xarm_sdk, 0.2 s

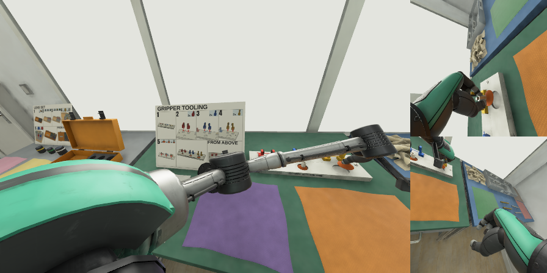R 422 -272 990, 0 -1 -100, 100 0 0, 15, tips 15 26 124, 15 69 125, 6 43 74, -10 41 66, -21 39 60. L 722 34 893, 34 38 -86, -85 51 -10, 1, tips 19 -34 124, 16 -56 125, 6 -45 63, -10 -43 56, -22 -41 51. Base. Head 49 26. Camera 136 68 1280, 51 68 -53, 74 -66 -13
right.set_servo_cartesian([421.6, -272.0, 989.8, 179.8, 0.4, 89.7])
right.set_gripper_position(135)
right.move_thumb(15.1, 25.5, 124.4)
right.move_index(14.9, 68.6, 125.1)
right.move_middle(6.4, 43.0, 73.6)
right.move_ring(-9.6, 40.5, 65.8)
right.move_little(-21.3, 39.2, 59.7)
left.set_servo_cartesian([722.0, 34.3, 892.5, -173.0, 30.0, -117.6])
left.set_gripper_position(10)
left.move_thumb(18.9, -34.2, 123.6)
left.move_index(16.0, -55.9, 125.4)
left.move_middle(6.5, -44.7, 63.0)
left.move_ring(-10.4, -42.9, 56.1)
left.move_little(-21.8, -41.4, 51.2)
base.move(0.0, 0.0, 0.0)
head.move(48.7, 25.9)

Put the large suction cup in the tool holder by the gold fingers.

right.set_servo_cartesian([421.3, -271.5, 990.1, 179.8, 0.4, 89.8])
right.set_gripper_position(134)
right.move_thumb(15.2, 24.9, 124.4)
right.move_index(14.7, 68.2, 125.0)
right.move_middle(6.3, 43.1, 73.9)
right.move_ring(-9.6, 40.6, 65.0)
right.move_little(-20.7, 39.3, 59.2)
left.set_servo_cartesian([725.2, 34.3, 881.1, -172.5, 29.9, -117.4])
left.set_gripper_position(0)
left.move_thumb(20.0, -48.8, 118.6)
left.move_index(18.3, -41.5, 120.0)
left.move_middle(6.4, -44.7, 63.0)
left.move_ring(-10.7, -43.2, 56.0)
left.move_little(-21.4, -41.4, 51.2)
base.move(0.1, -0.1, 0.0)
